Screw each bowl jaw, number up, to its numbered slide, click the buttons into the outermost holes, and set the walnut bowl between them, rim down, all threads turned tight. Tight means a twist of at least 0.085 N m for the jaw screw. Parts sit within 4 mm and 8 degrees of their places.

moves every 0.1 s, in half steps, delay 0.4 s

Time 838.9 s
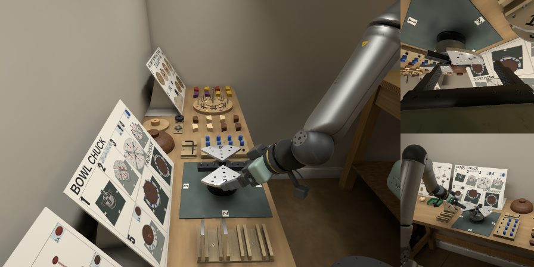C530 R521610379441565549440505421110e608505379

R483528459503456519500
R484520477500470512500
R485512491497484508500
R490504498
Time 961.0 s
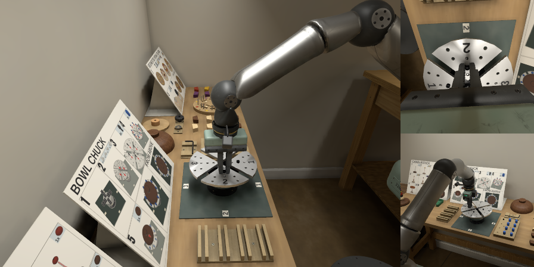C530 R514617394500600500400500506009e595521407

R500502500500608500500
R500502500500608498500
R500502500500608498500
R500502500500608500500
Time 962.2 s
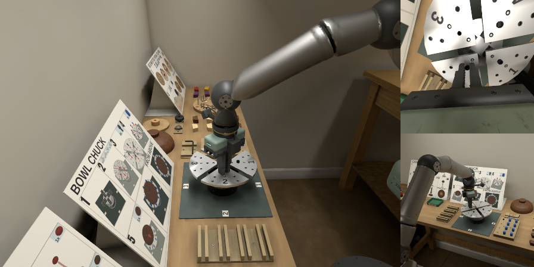C530 R514617394500600500584500554009e594518386

R500502500500608498500
R500502500500608498500
R500502500500608500500
R500502500502608500500
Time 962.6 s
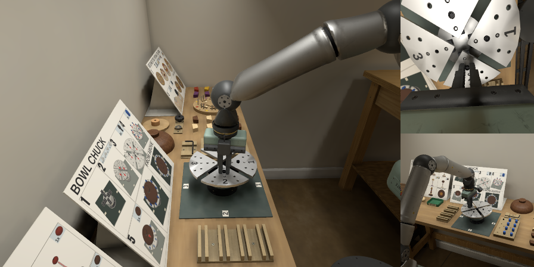C530 R514617394500600499596500473009e594519379

R500502500502604500500
R500502500500580500500
R500502500500552500510
R500502500500528500505
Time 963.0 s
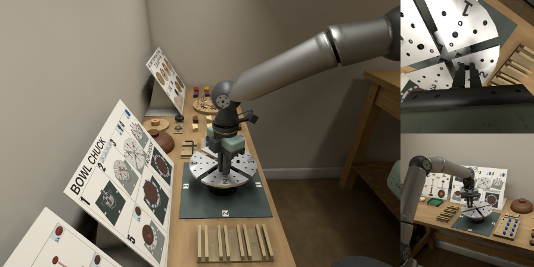C530 R514617394500600499545500411009e593521373

R500502500500510500500
hold
hold
hold
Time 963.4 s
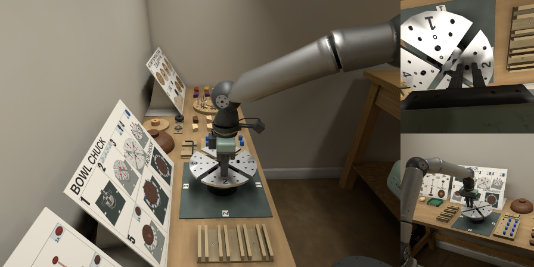C530 R514617394500600500493500400018e593522367

hold
R500502500500454500500
R500502500500408500500
R500502502500398500500
R500502500500406500500
R500500500500436500500
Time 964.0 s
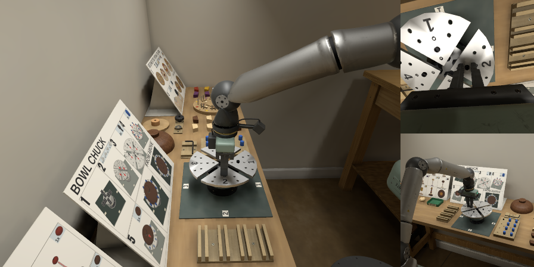C530 R514617394500600500491500400014e593523367

R502500502500468500486
R500502502500486500500
hold
hold
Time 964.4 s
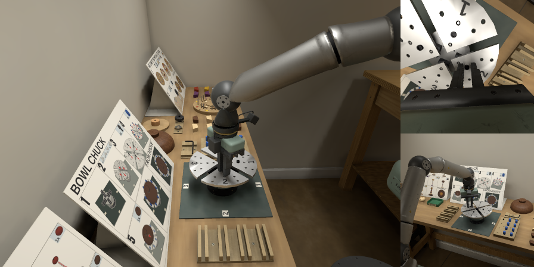C530 R514617394500600500558500419014e593520373

R500502500500542500500
R500500500500584500500
R500500500500598500500
R500500500500594500500
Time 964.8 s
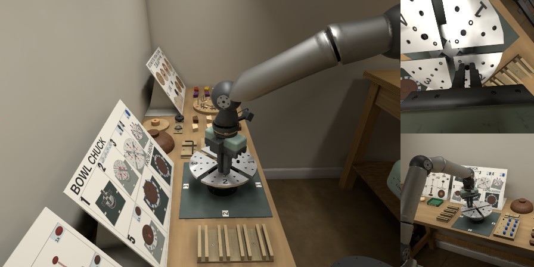C530 R514617394500600500570500429009e594520374

R500500500500568500500
R500500500500540500510
R500500500500520500505
R500500500500508500500
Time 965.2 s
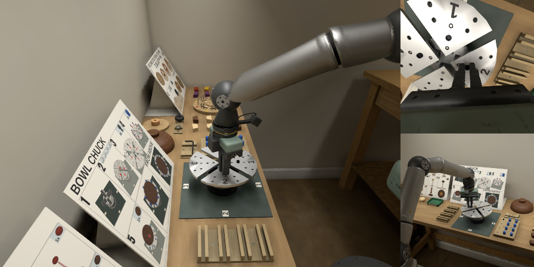C530 R514617394500600500528500404009e593521370

hold
hold
hold
hold
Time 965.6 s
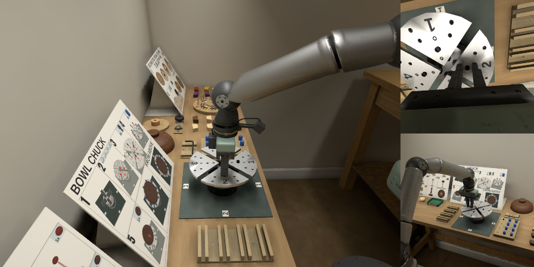C530 R514617394500600500492500400016e593523367

R500494500
R500484502500494500500
R497468518500460500500
R494458537500422500500
R492456559500404500500
R490462571500398500508
